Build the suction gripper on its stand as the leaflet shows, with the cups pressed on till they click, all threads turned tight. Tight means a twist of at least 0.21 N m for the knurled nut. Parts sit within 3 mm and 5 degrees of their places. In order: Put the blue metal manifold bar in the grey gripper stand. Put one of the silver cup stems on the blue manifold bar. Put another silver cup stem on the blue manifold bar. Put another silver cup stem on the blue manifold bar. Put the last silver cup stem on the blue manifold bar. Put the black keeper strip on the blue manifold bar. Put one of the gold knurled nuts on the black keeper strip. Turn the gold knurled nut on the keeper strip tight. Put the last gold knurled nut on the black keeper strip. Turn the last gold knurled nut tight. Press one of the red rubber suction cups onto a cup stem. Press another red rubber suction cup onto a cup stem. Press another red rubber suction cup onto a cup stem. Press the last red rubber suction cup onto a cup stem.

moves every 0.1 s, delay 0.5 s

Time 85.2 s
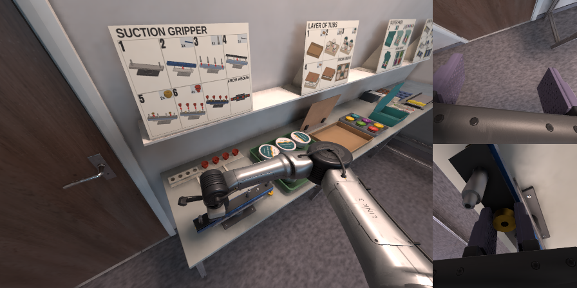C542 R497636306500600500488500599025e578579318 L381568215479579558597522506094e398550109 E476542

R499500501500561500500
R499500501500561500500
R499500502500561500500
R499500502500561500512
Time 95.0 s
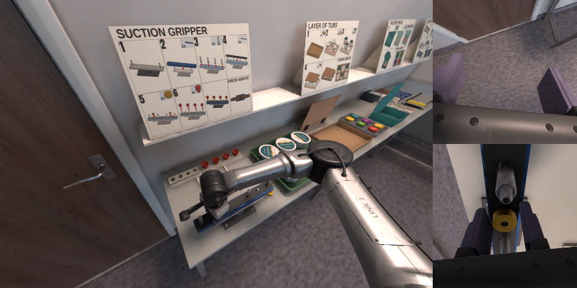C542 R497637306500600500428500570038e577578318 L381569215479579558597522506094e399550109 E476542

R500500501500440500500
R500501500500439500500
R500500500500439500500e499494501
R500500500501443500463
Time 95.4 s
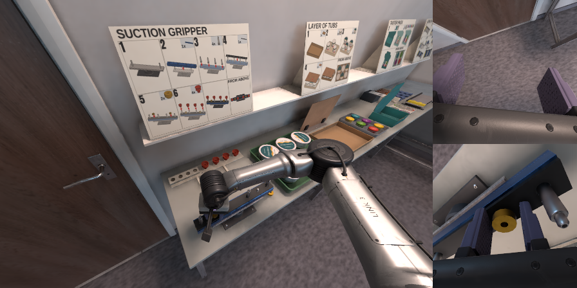C542 R497637306500600500401500488038e577577318 L381569215479579558597522506094e399550109 E476542

R500499500501464500500
R500499500500486500500
R500500500
hold
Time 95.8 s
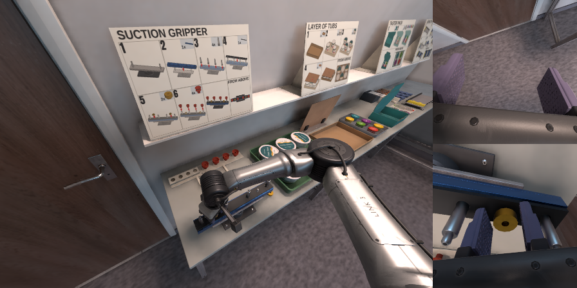C542 R497638306499600500446500416038e577576318 L381569215479579558597522506094e399550109 E476542

hold
R500501501500505500500
R500501501500525500500
R500501501500547500500
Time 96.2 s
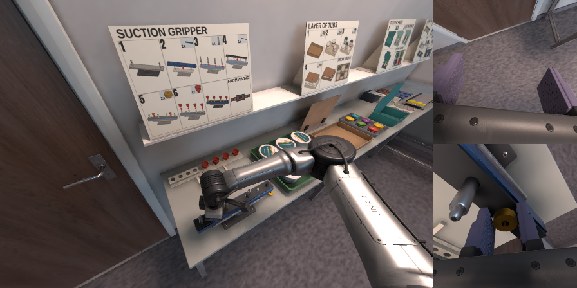C542 R497637306499600500498500400027e577574318 L381569215479579558597522506094e399550109 E476542

R500501501500559500500e500503500
R500501500500561500500
R500501500500561500500
R500501500500561500500e499502500
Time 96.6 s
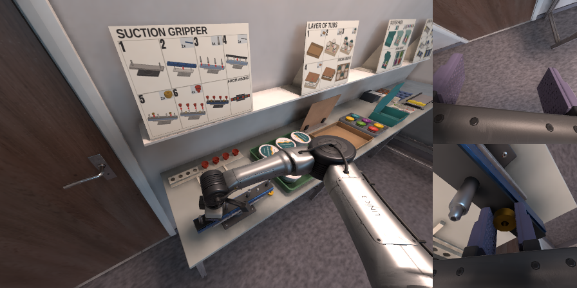C542 R497637306499600500496500400026e577574318 L381569215479579558597522506094e399550109 E476542

R500501500500561500500
R500501500500561500500
R500501500500561500500
R500501500500561501500
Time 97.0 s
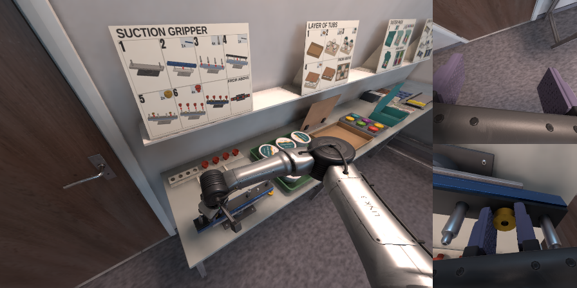C542 R497637306499600500428500431026e577575318 L381568215479579558597522506094e399550109 E476542

R500501500500561501500e502501500
R500501500500561501500
R499501500500561501500
R499501500500561501500
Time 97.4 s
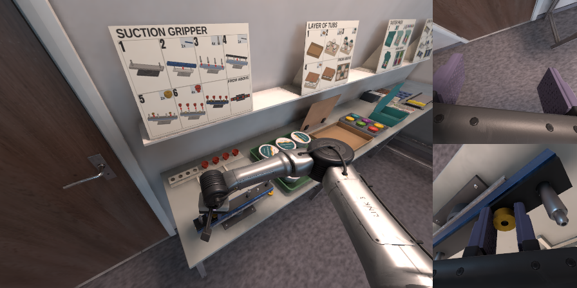C542 R497637306500600501401500512025e577576318 L381569215479579558597522506094e399550109 E476542

R499501500500561501500
R499501500500560501500
R499501501500561501500e501502500
R499501501500561501500 Le500499500
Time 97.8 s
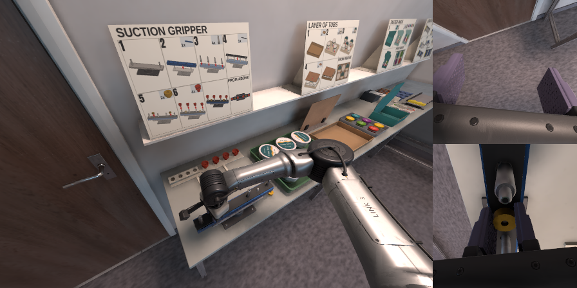C542 R497636306500600500447500585025e577577318 L381568215479579558597522506094e399550109 E476542

R499501501500561501500
R499501501500561501500
R500501501501561501500
R500501501501561501500
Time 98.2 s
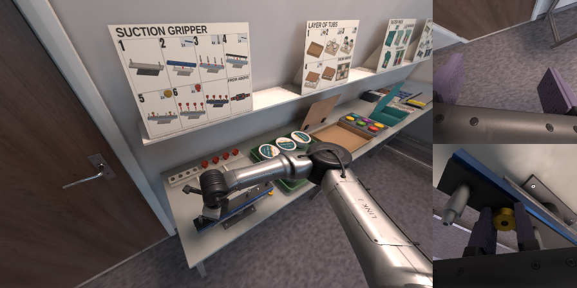C542 R497636306500600500532500595025e578580318 L381568215479579558597522506094e399550109 E476542

R500501501500561500500
R500501501500561500512
R500501501500561501500e501505499
R500501501500557501500
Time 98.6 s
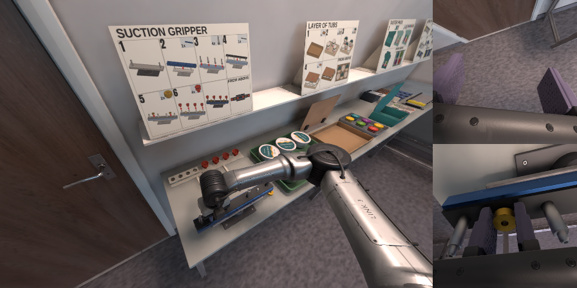C542 R497637306500600500594500535025e578581318 L381569215479579558597522506094e399550109 E476542

R500500501500536500500
R500500500500514500500
hold
hold
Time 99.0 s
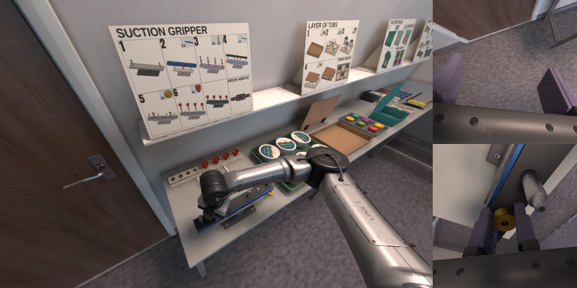C542 R497637306500600500586500450025e578584317 L381568215479579558597522506094e399550109 E476542

hold
hold
R500500500500475500500
R500500500500451500500
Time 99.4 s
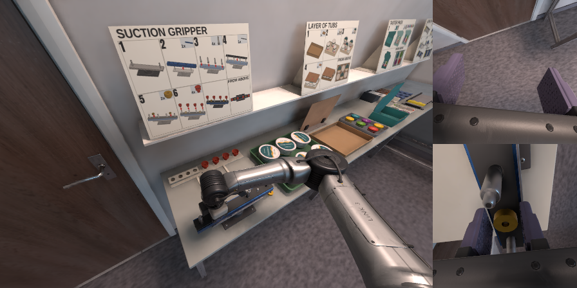C542 R497637306500600500548500412037e578586317 L381569215479579558597522506094e399550109 E476542

R500500500500440500500e499492501
R500500500500439500500
R500500501501439500500
R500500500501439500500
R500500500500439500500
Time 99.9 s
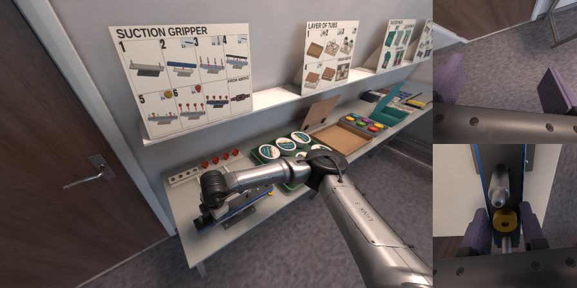C542 R497637306500600500567500426037e578586317 L381569215479579558597522506094e399550109 E476542

R500500500500439500500e500492501
R500500500500439500500
R500499500500439500500
R500499500500439500500
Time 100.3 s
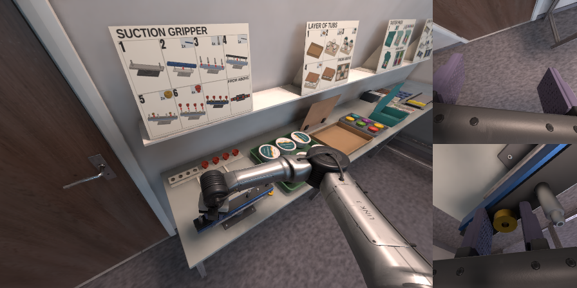C542 R497637306499600500600501504037e578583317 L381569215479579558597522506094e399550109 E476542

R500500500501439500500
R500501500501439500500e498495500
R500500500500440500500
R500500500500439500500
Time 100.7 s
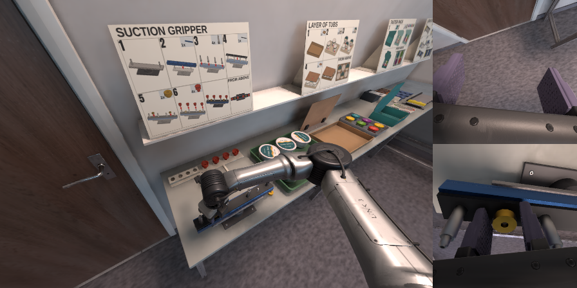C542 R497637306500600500560500580037e578580318 L381568215479579558597522506094e399550109 E476542

R500501500500439500500
R500500500500439500500e499493501
R500500500500439499500 Le499503501
R500499500501440499500
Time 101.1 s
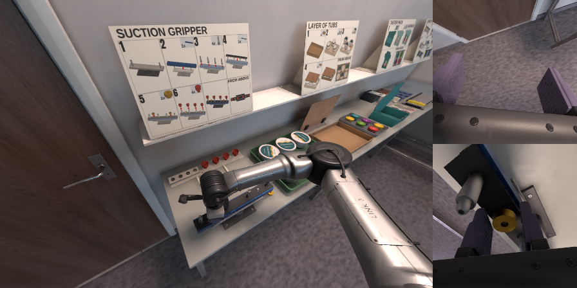C542 R497638306499600501475499597037e578580318 L381569215479579558597522506094e399551109 E476542

R500498500500440500500
R500502500500439500500
R500500500500439500500
R500500500500439500500
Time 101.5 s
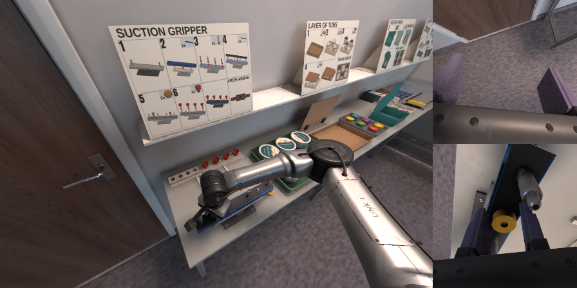C542 R497636306499600500409499542037e577576318 L381568215479579558597522506094e399549109 E476542

R500500500500439500500
R500500500500440500500
R500500500500444500463e498495501
R500500500501464500500
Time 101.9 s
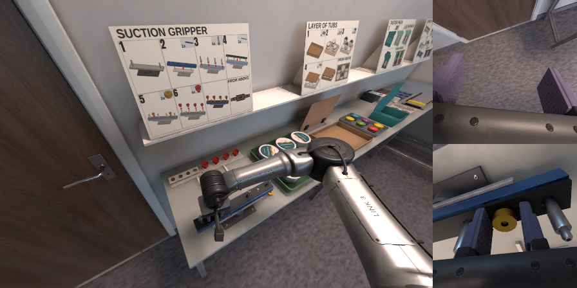C542 R497637306499600500410500457037e577575318 L381569215479579558597522506094e399550109 E476542

R500500501501486500500
R500500500
hold
R500500501500500500500
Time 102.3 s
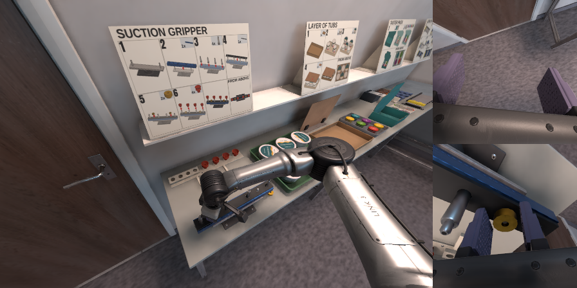C542 R497637306499600500476500403037e577575318 L381569215479579558597522506094e399550109 E476542

hold
hold
R500500501500521500500
R500500501500543500500
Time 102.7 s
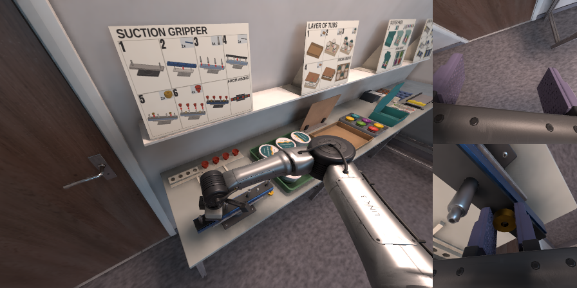C542 R497637306499600500497500400026e577574318 L381569215479579558597522506094e399550109 E476542

R500500501500552500500
R500500501500552500500e499502500
R500500501500552500500
R500500501500553500500
R500500501500553500500
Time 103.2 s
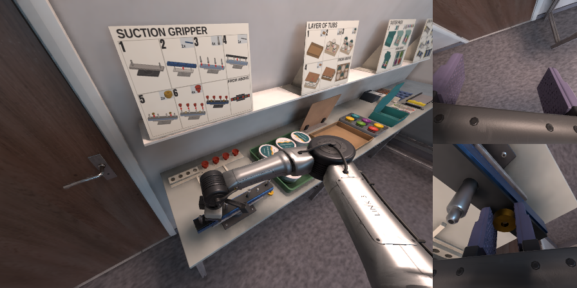C542 R497637306499600500487500401025e577574318 L381569215479579558597522506094e399550109 E476542

R500500501500553501500e502500500
R500500501500552501500
R500500500500552501500
R500500500500553501500
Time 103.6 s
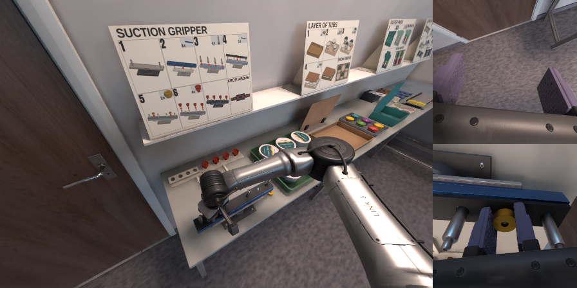C542 R497637306500600501422500437025e577575318 L381568215479579558597522506094e399550109 E476542

R500500501500553501500
R500500501500553501500e502501500
R500500501500553501500 Le501498500
R500500501500552501500
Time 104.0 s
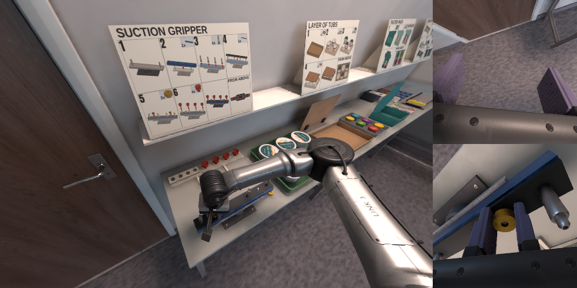C542 R497637306500600500400500509025e577576318 L381568215479579558597522506094e399550109 E476542

R499500501500552501500
R499500501500553501500
R499500501500553501500
R499500501501553501500
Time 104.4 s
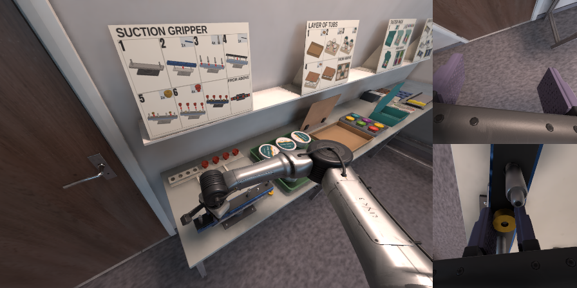C542 R497637306500600500434500576025e577577318 L381568215479579558597522506094e398550109 E476542

R500500501501550500500
R500500501500489500500
hold
hold
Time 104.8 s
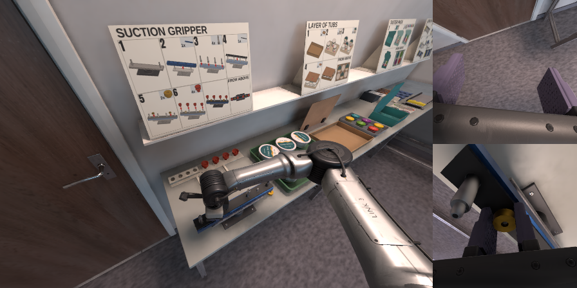C542 R497637306500600500505500600025e577579318 L381568215479579558597522506094e399550109 E476542

hold
hold
R500500500500499500517
hold
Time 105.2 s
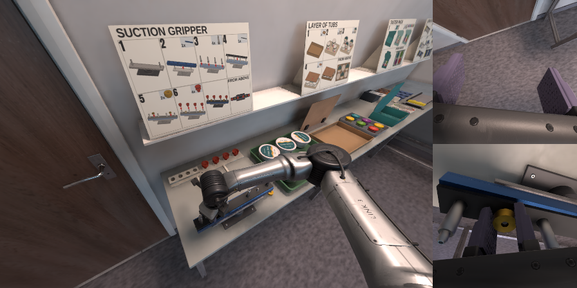C542 R497637306500600500549500587025e578581318 L381568215479579558597522506094e399550109 E476542

hold
hold
hold
hold
R500497500
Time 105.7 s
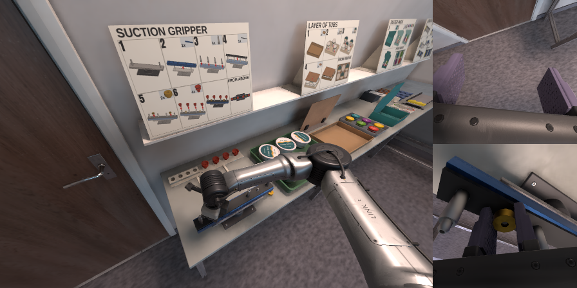C542 R497637306500600500533500594025e578581318 L381568215479579558597522506094e399550109 E476542

R500486500
R500473501
R502462501e504477501
R507460501500499501500e510475499 Le500500500
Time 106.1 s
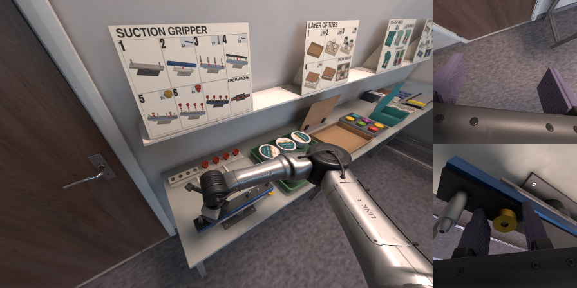C542 R497637306500600500533500594042e578581318 L381568215479579558597522506094e399550109 E476542

R522469502500497503500
R537482503501495504500
R548489505501494505500
R553491506502493507500
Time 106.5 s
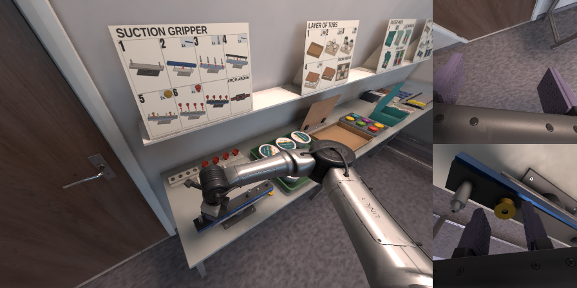C542 R497630306500600500533500594042e578578318 L381568215479579558597522506094e399550109 E476542

R556492506502492507500
R556494507501492507500
R556499510501492507500
R554503513501492507500
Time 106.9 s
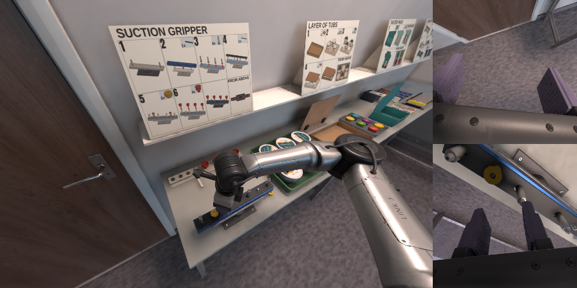C542 R508618307495600501528500596042e589571316 L381568215479579558597522506094e399550109 E476542

R553508516501492507500
R551513520500492507500
R548518523500492507500
R543523526500492508500
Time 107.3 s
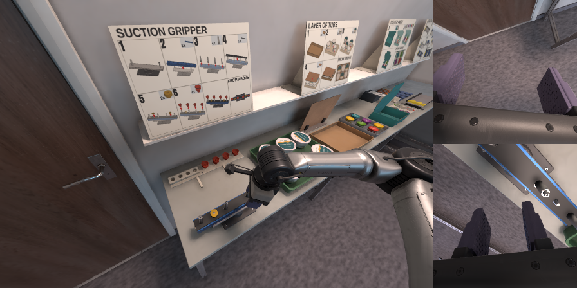C542 R532615310484599502517501599042e617572303 L381568215479579558597522506094e399550109 E476542

R535531529500492508500
R524537532500491508500
R511542533500491508500
R500542531500492508500
